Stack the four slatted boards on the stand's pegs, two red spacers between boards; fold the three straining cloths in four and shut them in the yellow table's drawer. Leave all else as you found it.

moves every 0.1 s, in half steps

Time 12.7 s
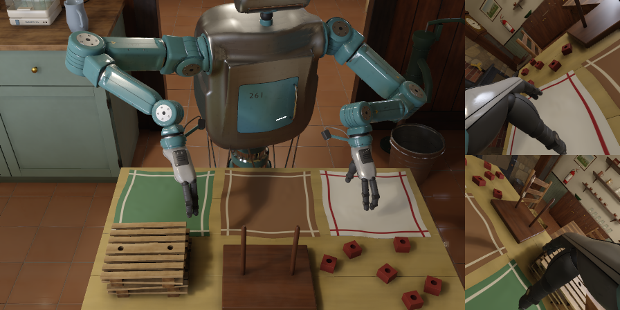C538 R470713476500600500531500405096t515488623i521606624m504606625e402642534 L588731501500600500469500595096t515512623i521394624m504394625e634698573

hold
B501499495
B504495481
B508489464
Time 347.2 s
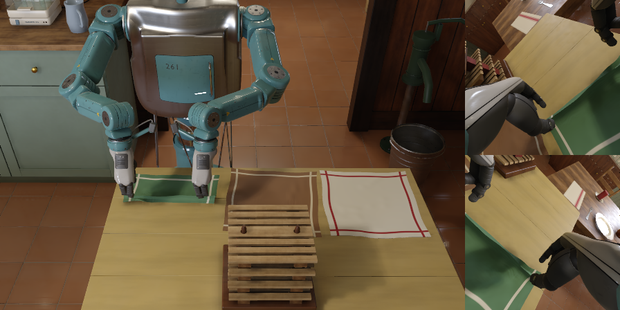C538 R428726500500594534501534406016t515525624i515569625m506543574e382686561 L477727500500594534499466594017t515475624i515431626m507456574e526678561

hold
hold
hold
R501498503496496500500 L504496506497506501500
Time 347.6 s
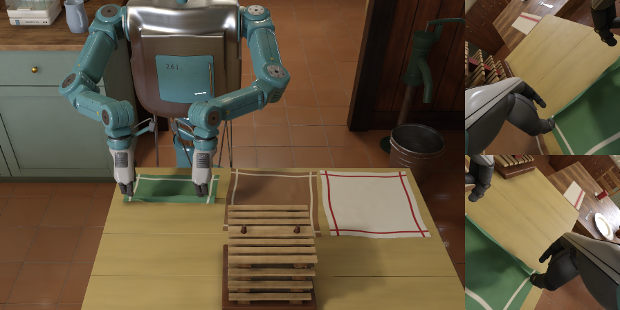C538 R428726499499594534501534406016t515525624i515569625m506543574e382685561 L477726500500594534499466594017t515475624i515431626m507456574e526677561

R502494505494490500500 L507490514495512502500
R504490510492486499500 L512482522491518501500
R505488513487484499500 L515478528488522502500
R507488514487482499500 L517480533488524502500
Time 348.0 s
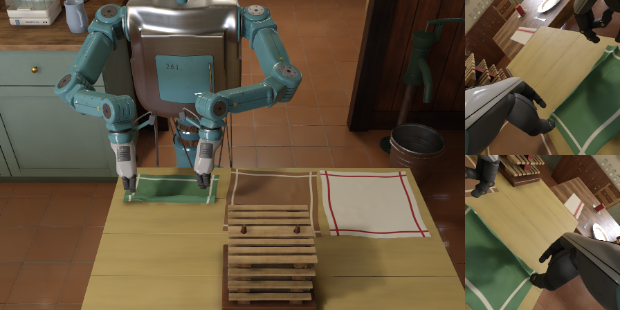C538 R429724501497596526512526404016t515525624i515569625m506543574e378687562 L480722505503596527513473595017t515475624i515431626m507456574e535678563

R507488514488482497500 L517482533488524502500
R508490512488482497500 L519486534488524502500
R507494514490480498500 L519490534488526502500
R507496514490480498500 L521494533488526502500e554500527
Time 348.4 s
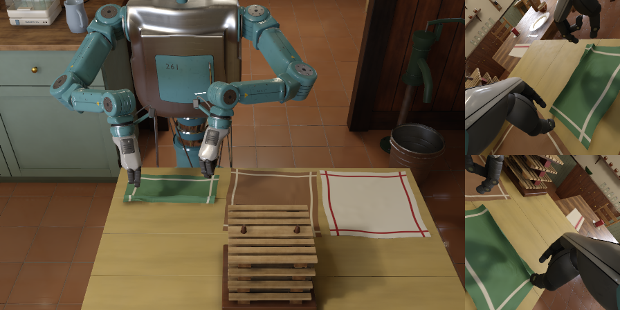C538 R431722504495598517526518405016t515525624i515569625m506543574e374689564 L484719512506599516532483593017t515475624i515431626m507456574e547679567

R507496514490480498500 L523498533490524502500t500501501i500499500
R507496514491480496500 L524500536488524504500
R508498516491480496500 L524502536488526504500t500502500i500498500
R508498516491480496500 L526502537488526504500
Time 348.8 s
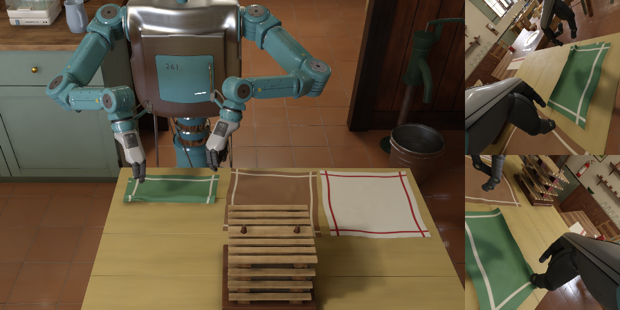C538 R433721507495600509541510409016t515525624i515569625m506543574e369691567 L490719519506600505549492587019t515477625i515429626m507456574e559680575

R507498514493480497500 L528502537486524503500
R507498514493480497500 L530502538486524503500t501502500i500498500
R509498515491480496500 L530502538486526503500
R508498516491480496500 L530504538487526501500t500503500i500497500
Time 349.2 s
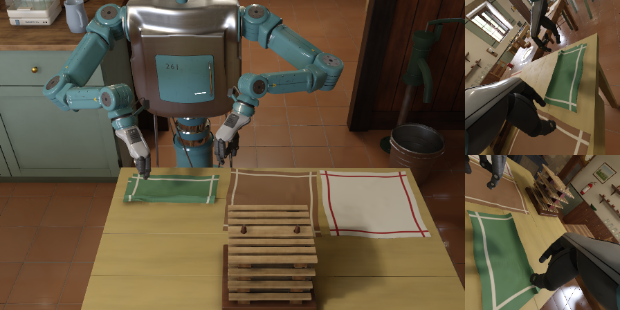C538 R434721509496600502553504415016t515525624i515569625m506543574e366692569 L495720526504600494563502577022t515478624i515428626m507456574e570681585

R508500516493480497500 L529504536487524501500i500498500
R508500516494478498500 L529504536487524501500t500503500i500497500
R509500515494478498500 L529506536488524502500
R509500515493478497500 L527506535487524499500t500503500i500497500
